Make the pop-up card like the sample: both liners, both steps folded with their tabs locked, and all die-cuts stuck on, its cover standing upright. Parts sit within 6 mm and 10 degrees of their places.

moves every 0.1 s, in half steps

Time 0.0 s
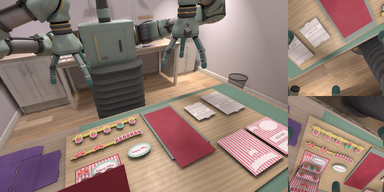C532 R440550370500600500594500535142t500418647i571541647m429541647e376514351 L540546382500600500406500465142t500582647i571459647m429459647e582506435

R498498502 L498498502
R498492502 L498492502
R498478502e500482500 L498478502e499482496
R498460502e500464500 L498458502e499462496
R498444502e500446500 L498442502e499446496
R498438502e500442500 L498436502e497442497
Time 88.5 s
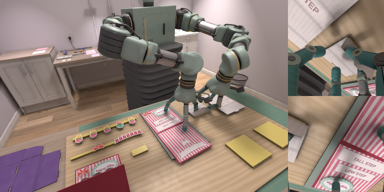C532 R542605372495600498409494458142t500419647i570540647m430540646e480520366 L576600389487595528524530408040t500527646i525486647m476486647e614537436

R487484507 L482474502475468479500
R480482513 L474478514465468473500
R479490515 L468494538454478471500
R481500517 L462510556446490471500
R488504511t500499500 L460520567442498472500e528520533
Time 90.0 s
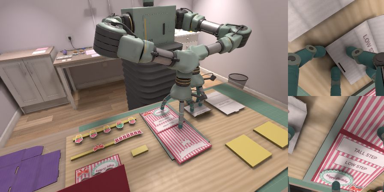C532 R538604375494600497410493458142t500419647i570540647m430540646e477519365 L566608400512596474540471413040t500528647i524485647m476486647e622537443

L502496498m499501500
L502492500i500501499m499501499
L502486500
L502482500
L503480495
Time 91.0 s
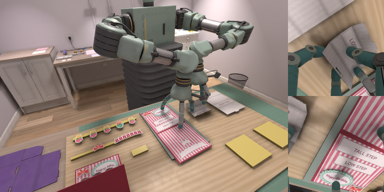C532 R538604375494600497410494458142t500419647i570540647m430540646e477519365 L569602396513596474540471413040t500528647i524486646m475486646e623533442

Rt500501499 L511488477
L513492475
L512494479i500501501m501502501
L507496486
hold
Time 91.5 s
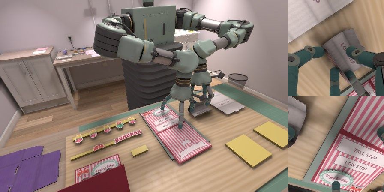C532 R538604375494600497409493458142t500420646i570540647m430540646e477519365 L571601391512596474540472413042t500528647i524483647m476483647e623532442

Li500505500
Rt500500501 Lm500506499
R498498502500498500500 Li499507499m500507499
Lm500508499
R498498502 Li500508499
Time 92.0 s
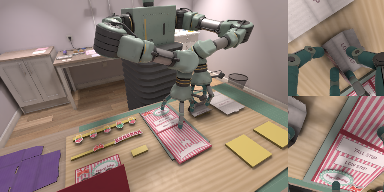C532 R538604375494600497409493458142t500419647i570540647m430540646e477519365 L571601391512596475540472413042t500528647i524483647m476483647e622532442

R502496498 L500498500t500506500i505505499m495506499
R511492485 L497498507t500515500i514500499m486501499
R517492478 L493498514t500522500i525494498m475495498
R519502475 L491502516t500520500i523488499m472490498
R512510483 L489508515498500498500i512490500m477489497
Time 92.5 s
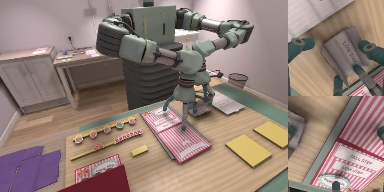C532 R541604371494600497410493458142t500420647i570540647m430540646e479519365 L570601393513596474540471413090t500551647i548477646m451477646e623532442

L489516513493500495500i503494500m491493499
L488522511488500494500i499497500m503497501
R498500500 L493526504487500495500i499499500m508499502e493510495
L497520497488500494500e492504494
L504510489488500494500m504501501e494494493
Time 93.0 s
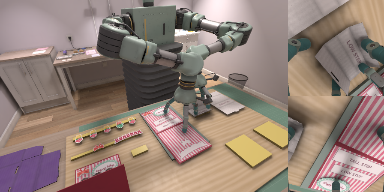C532 R541605370494600497410494457142t500419647i570540647m430540646e480520366 L568606393516593466539463416094t500554647i548473646m452472646e621534441

L505498485491500496500e492490492
L504494481493500495500e493480489
L501492479495500497500e489480486
Rt500500499 L497488480e489480486
L496488482498500498500e489484488
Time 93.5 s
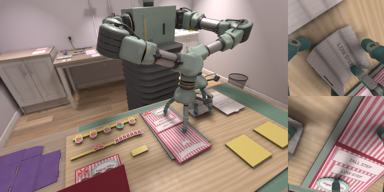C532 R541605370494600498410494457142t500419646i570540647m430540646e479520366 L569605389518591462538458417093t500554647i548473646m453471647e619531439

L496486484e491484490
R500498502 L496484484500500500500
Rt500501501 L494486485507500505500
L495490487514500507500m499503499
L499494488525498513500i499500500
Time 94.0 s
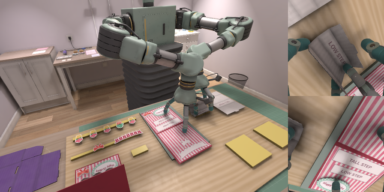C532 R541605370494600497410494458142t500419646i570540647m430540646e480520366 L568603386516593467539463415093t500554647i548473646m453473646e618528437

L502500489533500517500m499502500
L502502491537500518500
L501504496537500518500
L502506500537500518500m499501500
L500508502530500516500
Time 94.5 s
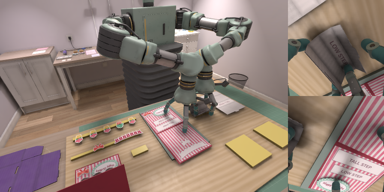C532 R541605370494600498410494457142t500419647i570540647m430540646e480520366 L568604385503600494542493409093t500554647i548472646m452473647e616528435

L499508504519500510500
L495506507
L496502509m500501500
L496500511
L498498509
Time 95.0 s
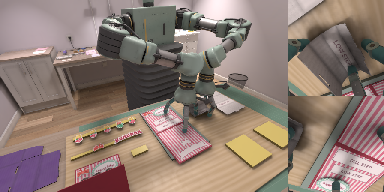C532 R541605370494600498410494457142t500419646i570540647m430540646e480520366 L567606386500600500542500409093t500554647i547473646m452474646e615530435

Lm501500500
Lm501499500
hold
hold
hold
R496492499 L499498504t500493499i492504500m507504500
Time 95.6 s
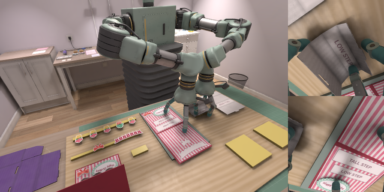C532 R541605370494600498410494457142t500419646i570540647m430540646e480520366 L567606386500600500542500409093t500554647i547473646m453473646e615530435

R488484494 L497498507t500489499i489506500m511506500
R463482482 L497496507t500489500i489506500m511506500
R440482473 L497494507t500488500i490506500m510506500
R435482474 L497494507t500489500i490506500m510506500
R447476481 L497494505t500501500i490506500m510506500
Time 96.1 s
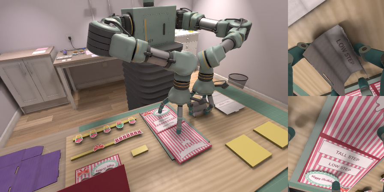C532 R533603366494600497410493458142t500420647i570540647m430540646e471517365 L567606387500600500542500409061t500539647i533480647m467480647e615530435

R470460493 L498494502i490507500m510506500
R484442502 L500494500t500496499i498502499m502502499
R494430508 L502494500t500487498i494504497m506504497
R498432511 L504494499t500482496i489507494m511507494
R512454516 L502492498
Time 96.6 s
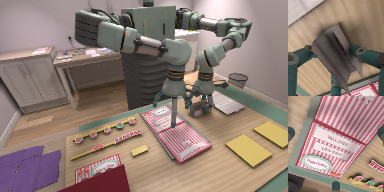C532 R529591365494600497410493458142t500420647i570540647m430540646e465510365 L567605387501600500542500409039t500531645i522487644m478487644e615529435

R527478520 L502492498t500487497i489507496m511507496
R543496525 L502494498t500495500i497502501m503502501
R551502525 Lt500500502i503499503m497499503
R551502525 L502498500t500500502i502499503m497499503
R542500523 L502498498t500499501m499500501
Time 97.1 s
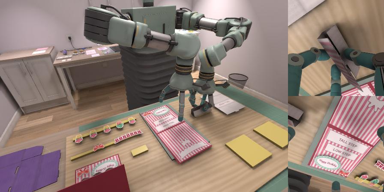C532 R537589370494600497410493458142t500420647i570540647m430540646e474509365 L567604386500600500542500409025t500523645i517490644m483490644e615529435

R526498515 L503498495t500497500i498501500m502501500
L503498495t500497499
R503498503 Lt500498500
Lt500500501i500501501m500501501
Lt500501501i501500501m499500501
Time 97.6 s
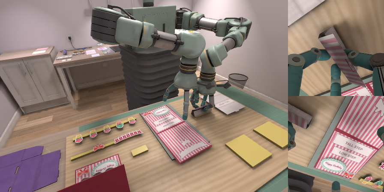C532 R541589371494600497410493458142t500420647i570540647m430540646e477509366 L568604385500600500542500409022t500520645i516490645m484490644e615529435

hold
Lm499500501
Li501500501m498500501
Lt500501501i502499501
Lm499500501
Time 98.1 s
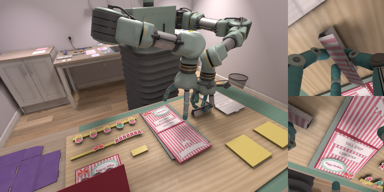C532 R541589371494600497410493458142t500420647i570540647m430540646e477509366 L568604385501600500542500409024t500521646i517490646m483490646e615529435

hold
Lm499500500
Lm499500500
Li501500500
R500504500 L500500502t500501500i502499500m498499500
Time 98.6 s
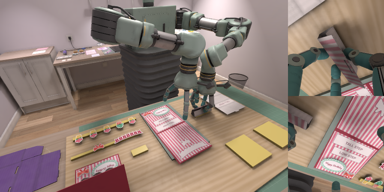C532 R541589371494600497410493458142t500420647i570540647m430540646e477509366 L568604385500600500542500409027t500522647i518489646m482489646e615529435

R500512498 L500500500500498502500t500504500i505498500m496498500
R501520496 Lt500506500i506497500m494497500
R503522493 Lt500506500i506497501m494497501
R503522495 Lt500504500m495498501
R502522498 Lm496498500
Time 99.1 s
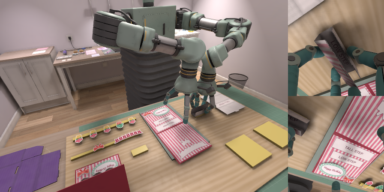C532 R541594370494600497410493458142t500420647i570540647m430540646e478512366 L568605384500600500543500410041t500530647i525485647m476485647e615529435

R502518498 Lm498499500
R502516498 Lt500499500m500501500
R502512498 Lm501501500
R500508500498500500500
Rt500499500
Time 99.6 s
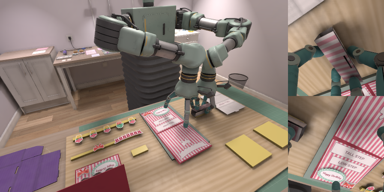C532 R541598369494600497410493458142t500420647i570540647m430540646e479515366 L568605384500600500543500410043t500530647i525485647m474485647e615529435

R500500502
hold
hold
Li499501500m501501500
Lt500496499i496503499m504502499
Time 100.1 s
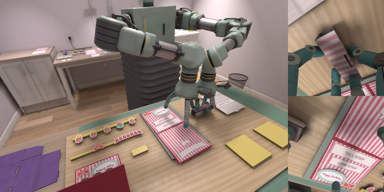C532 R542598369494600497410493458142t500419647i570540647m430540646e479515366 L568605384500600500543500410042t500530647i525486647m475486647e615529435

Lt500492498i491505497m509505497
Lt500489496i488507495m512507495
Lt500491497i492505497m507505497
R498500502 Lt500494498i498504499m502504499
R498502502 Lt500496499i502502501m498502501
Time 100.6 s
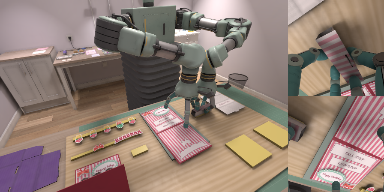C532 R542598369494600497410493458142t500419647i570540647m430540646e479515365 L568605384500600500543500410030t500527646i517488645m482488645e615529435

Lt500497499i504502501m497501501
R499504504t500501500 Li504501501m496501501
L500500502t500498499
R499504504 L500506502i503500501m497500501
Rt500501500 L500508502t500498500
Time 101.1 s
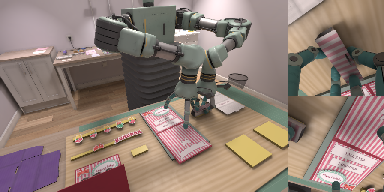C532 R542599369494600497410494458142t500419646i570540647m430540646e479515365 L568605384500600500543500410035t500527646i521487646m479487646e615529435

R498504502
R498504502 Lt500499500
Lm499501500
Li501500500
Rt500502501 Lm499500500
R499498504
R499492504
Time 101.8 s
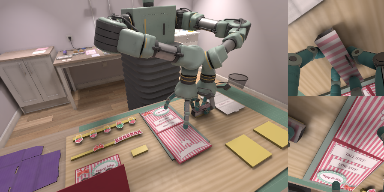C532 R542599369495600497410494458142t500419646i570540647m430540646e479516365 L568606384500600500543500410037t500527647i522487646m478487646e614530435

R499482504
R500468502
R500466502
Rt500499500
hold
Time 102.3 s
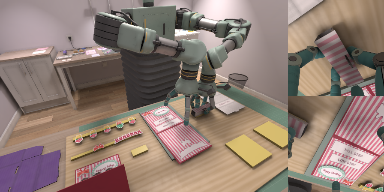C532 R542594369494600497410493458142t500420647i570540647m430540646e479512366 L568606384500600500543500410037t500527647i522487646m477486646e615530435

hold
hold
Lt500494498i494504498m506504498
Lt500488496i486509494m514509494
Lt500481492i478513488m522513488
Lt500480491i481513489m519513489
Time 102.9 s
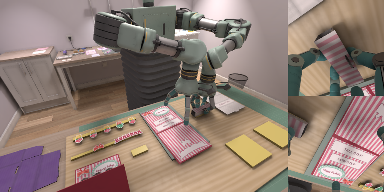C532 R542594369494600497410493458142t500419647i570540647m430540646e479512366 L568606384500600500543500410025t500526646i514488644m486488644e615530435

Lt500478491i487513492m513513492
Lt500480492i491512494m508512494
L501496504498500502500t500481492i493511494m506511495
L501494504497500507500t500482493i495511495m505510496
L503494503494500512500t500484494i498510497m503509497
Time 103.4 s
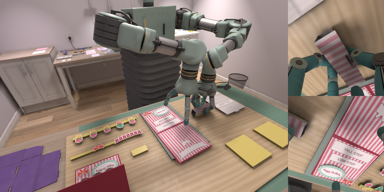C532 R541594369494600497410493458142t500419647i570540647m430540646e479512366 L568606384498600500543500410018t500526646i506489641m493489641e615530435

L503492503494500512500t500485495i499509498m502508498
L503494503494500510500t500486495i500508498m501508498
L501494504t500487495i501507499m499507499
Lt500489496i503506500m498506500
L498496502t500490496i503506500m497505500
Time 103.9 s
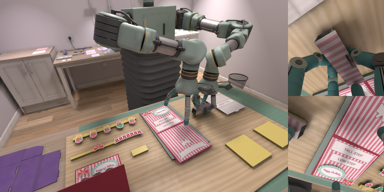C532 R542594369494600497410493458142t500419647i570540647m430540646e479512366 L568605385492600496543500410019t500526647i507488642m493489642e619532438

Li504505500m496505500
Lt500491496
Lt500491497
Lt500489496i501506500m499506500
R485498497 L498486502502500498500t500487495i499507498m501507498
R465496492 L496466501504500491500t500486495m502507498
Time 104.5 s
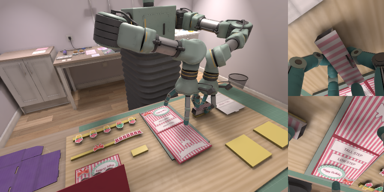C532 R541594369494600497410493458142t500419647i570540647m430540646e478512366 L568605385492600497543500410020t500526647i507489642m492489642e619531438

R432496479 L472454504506500488500t500487495m501507498
R401496469 L439456512506500488500i500507499
R374498461 L402470512504498491500
R363498457 L380484505
R359496456 L370496487502498498500
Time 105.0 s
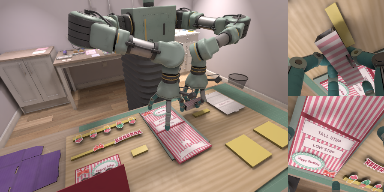C532 R520594362494600496410493458142t500419647i570540647m430540646e457511365 L554597386500600500543500410019t500526647i507489642m492489642e608525430

R359496456 L370500468i501506499m500506499
R363496457 L377502454500498502500
R370496460 L384502451
R390496466 L404502456498496500500
R414496474 L425500468
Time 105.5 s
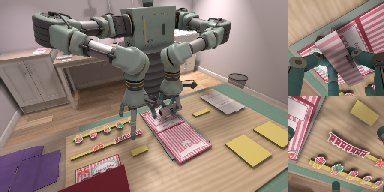C532 R490594353494600497410493458142t500419647i570540647m430540646e430510372 L527598377500600501545501411019t500526647i507489642m492489642e583527419

R445496484 L455500482
R474496494 L480498492
hold
hold
hold
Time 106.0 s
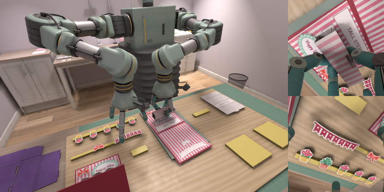C532 R483594350494600497410493458142t500419647i570540647m430540646e424510375 L521598374500600500545500411019t500526647i507489642m492489642e576527418

L501500504
L499514504
L499530504
L500536502
L500532502
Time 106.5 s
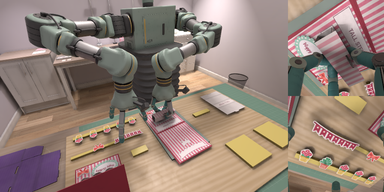C532 R483594350494600497410493458142t500419647i570540647m430540646e424510375 L521603374500600500545500411019t500526647i507489642m492489642e575530418

L500524502t500488496m501505499
L501518504
L501510504m499506499
hold
L503504503m498507500
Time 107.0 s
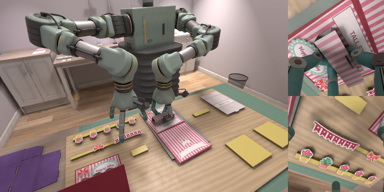C532 R483594350494600496410493458142t500419647i570540647m430540646e424510375 L521606374500600499545500411020t500526647i508488642m493488641e575533418

hold
hold
L503502503t500494498i500503500m499503500
L503500503t500501500i500501500m500500499
L503498503t500502500i501500500m499499500
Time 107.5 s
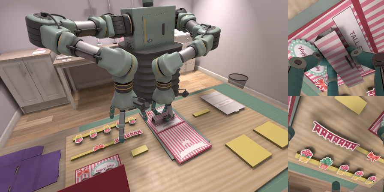C532 R483594350494600497410493458142t500419647i570540647m430540646e424510375 L521606374500600499545500411021t500526647i507488642m492487642e575533418

L503496503t500503500i503499500m497499500
L500494502t500503500i504498501m496499501
L500490502t500507499i513495502m488496502
L499472504t500508500i517495504m483495504
L499456504t500505500i516496503m484496503
